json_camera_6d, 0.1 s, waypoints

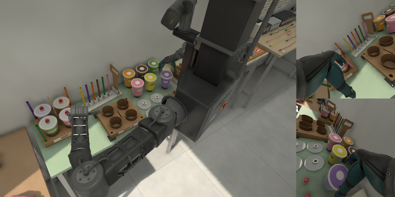R 143 -205 1517, -5 67 74, -99 -12 4, 96, tips 15 -12 123, 21 106 124, 4 106 125, -13 107 122. L -350 123 1116, -6 67 74, 48 67 -57, 89, tips 14 5 124, 24 -98 126, 6 -99 125, -10 -40 66. Base. Camera 1151, 6 -67 -74
{"right": {"position": [0.143, -0.205, 1.517], "rotation": [-0.116, 0.733, -0.670, -0.992, -0.120, 0.041], "gripper": 0.096, "thumb": [0.015, -0.012, 0.123], "index": [0.021, 0.106, 0.124], "middle": [0.004, 0.106, 0.125], "ring": [-0.013, 0.107, 0.122]}, "left": {"position": [-0.350, 0.123, 1.116], "rotation": [0.874, -0.323, 0.363, 0.482, 0.668, -0.567], "gripper": 0.089, "thumb": [0.014, 0.005, 0.124], "index": [0.024, -0.098, 0.126], "middle": [0.006, -0.099, 0.125], "ring": [-0.010, -0.040, 0.066]}, "base": [0.000, 0.000, 0.000]}

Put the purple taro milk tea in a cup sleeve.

{"right": {"position": [0.143, -0.204, 1.518], "rotation": [-0.116, 0.733, -0.670, -0.992, -0.120, 0.041], "gripper": 0.096, "thumb": [0.015, -0.012, 0.123], "index": [0.021, 0.106, 0.124], "middle": [0.004, 0.106, 0.125], "ring": [-0.013, 0.107, 0.122]}, "left": {"position": [-0.349, 0.123, 1.115], "rotation": [0.871, -0.327, 0.368, 0.489, 0.664, -0.566], "gripper": 0.089, "thumb": [0.015, 0.005, 0.124], "index": [0.024, -0.098, 0.126], "middle": [0.006, -0.099, 0.125], "ring": [-0.010, -0.041, 0.065]}, "base": [0.000, 0.000, 0.000]}
